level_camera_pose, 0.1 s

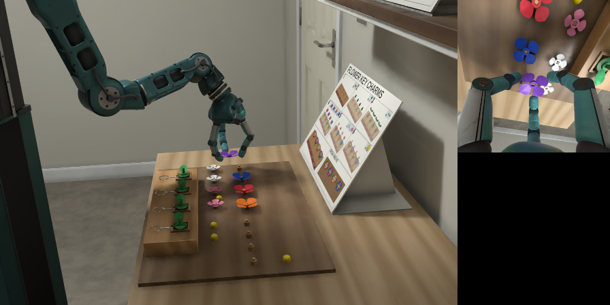R -25 512 1336, 0 100 1, -98 0 21, 51, tips 0 -33 152, 30 17 152, -29 17 152. Base. Camera 592, -2 36 93, 100 5 0
R494628584500600501402500521051t500500500i500500500m500500500 B500500500

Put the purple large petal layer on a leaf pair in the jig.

R485624572500600500402500521047t500501500i498499499m502498499
